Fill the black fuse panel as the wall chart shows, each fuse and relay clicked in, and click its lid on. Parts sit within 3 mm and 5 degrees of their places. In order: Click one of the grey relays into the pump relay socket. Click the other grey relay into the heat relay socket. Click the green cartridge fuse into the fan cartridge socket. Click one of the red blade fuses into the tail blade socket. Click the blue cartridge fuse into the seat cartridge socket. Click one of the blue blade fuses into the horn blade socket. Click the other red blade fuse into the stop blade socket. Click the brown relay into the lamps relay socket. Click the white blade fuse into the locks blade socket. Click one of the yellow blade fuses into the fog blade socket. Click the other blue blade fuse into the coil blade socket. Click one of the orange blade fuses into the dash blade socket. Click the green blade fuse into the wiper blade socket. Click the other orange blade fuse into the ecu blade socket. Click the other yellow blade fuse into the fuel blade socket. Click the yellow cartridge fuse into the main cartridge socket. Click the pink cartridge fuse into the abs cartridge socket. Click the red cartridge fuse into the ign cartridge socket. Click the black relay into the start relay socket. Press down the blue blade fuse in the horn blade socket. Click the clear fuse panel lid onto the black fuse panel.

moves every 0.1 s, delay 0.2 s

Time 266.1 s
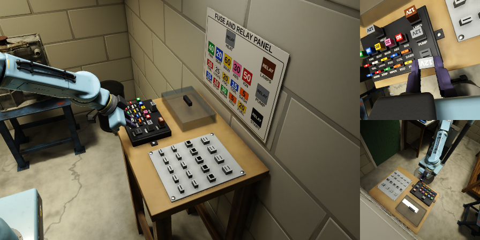C539 R462641427557578526531509405022e383561362

hold
R500501500500499500500
hold
hold
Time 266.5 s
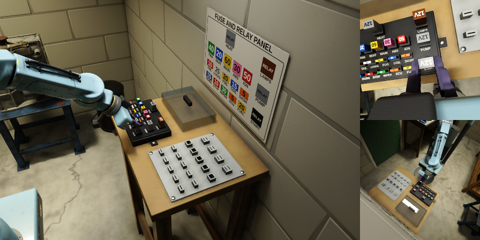C539 R464644429558577525540500408022e386562366

hold
R500504500
R500507500
R500508500e505502502
R500508499e504502501
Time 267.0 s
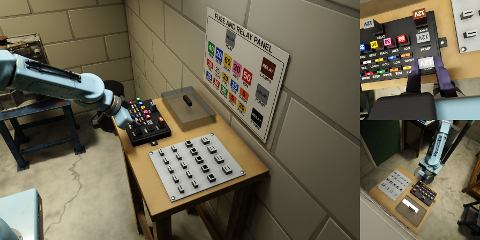C539 R464644429558577526540501408022e387562366

R500507499e503501502
R500506500
R500507500
R500510500
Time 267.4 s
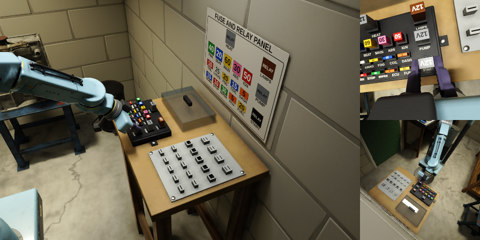C539 R464647429558577526540501408022e388563366

R500513500
R500516500499500502500
R500519500499500503500
R501522500499501504500
